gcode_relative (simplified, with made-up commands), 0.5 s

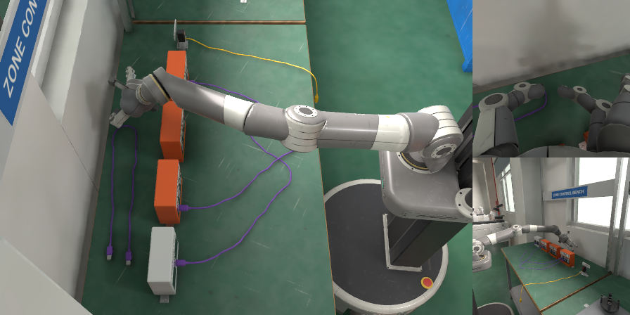R 984 -103 954, 62 -24 -75, -26 -96 10, 22, tips 0 -24 158, 30 124 157, 0 21 160, -30 124 157. Camera 547 765 2192, 4 -50 -87, -100 -8 1

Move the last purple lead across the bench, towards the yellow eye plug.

G91 G1 X3.9 Y1.0 Z-48.4 A0.7 B3.4 C-0.7 S21.5
